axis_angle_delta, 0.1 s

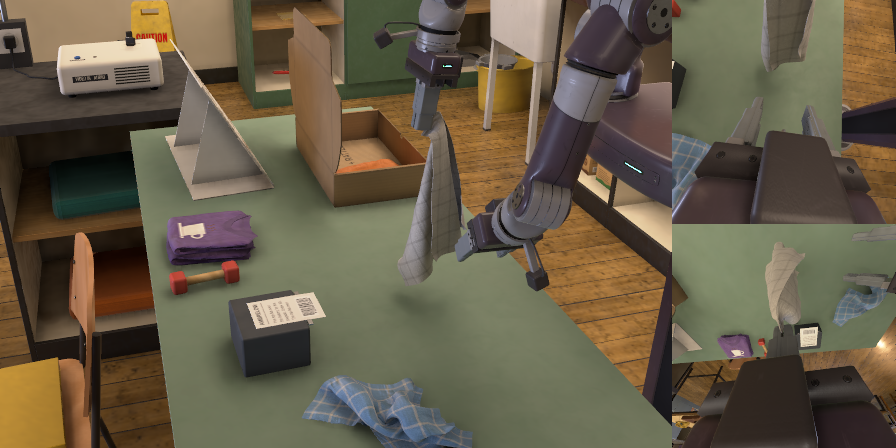R 477 -52 340, 14 -1 -99, -9 100 -2, 2. L 426 101 175, 3 -71 -71, -100 0 -4, 57. Base. Camera 924 1137 815, -22 -86 -47, -97 25 -1

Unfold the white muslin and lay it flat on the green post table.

right position: 0.1 0.0 0.0; rotation: -0.01 0.02 1.00 3.0; gripper: 0.3
left position: -0.1 -0.1 0.0
base: 0.0 0.0 0.0
